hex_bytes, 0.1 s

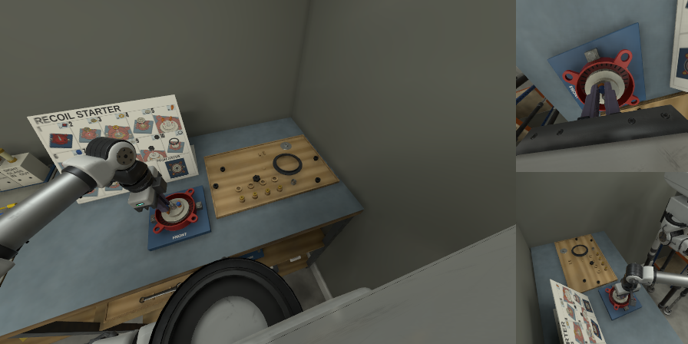R -285 489 281, 9 100 2, -21 0 98, 11. Base. Camera 571, 0 76 65, 100 0 0

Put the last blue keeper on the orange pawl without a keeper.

7FF8007F67FC8007E5C35800800800
